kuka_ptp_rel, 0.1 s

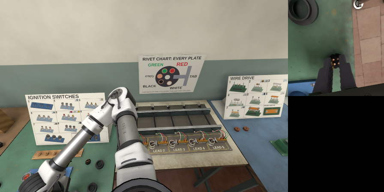R joints -5 91 -112 134 -105 74 44, 351 311 18, 0 1 -100, -99 -12 0, 13. Torso joints 677. Base. Camera 254 -4 677, 75 -4 -66, -5 -100 0

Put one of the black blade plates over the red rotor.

PTP_REL {A1 0.22, A2 1.23, A3 2.19, A4 0.14, A5 2.50, A6 0.62, A7 -1.88}
GRIP(7.6)
